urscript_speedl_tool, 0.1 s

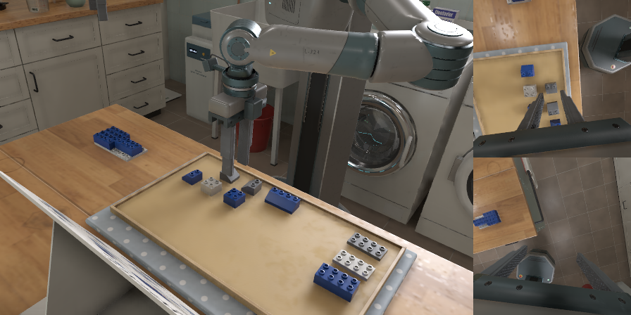R -386 276 1204, 0 100 0, -45 0 89, 128. L 19 466 717, 0 100 0, 60 0 80, 43. Base. Camera 1390, 2 53 85, 100 -4 0

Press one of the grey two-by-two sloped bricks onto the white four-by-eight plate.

speedl(in_tool([0.000, 0.000, 0.000, 0.00, 0.00, 0.00]), a=5) # right
rq_move(0) # right
speedl(in_tool([0.000, -0.003, 0.071, 0.03, -0.02, 0.00]), a=5) # left
rq_move(170) # left
set_base([0.000, 0.000, 0.00])
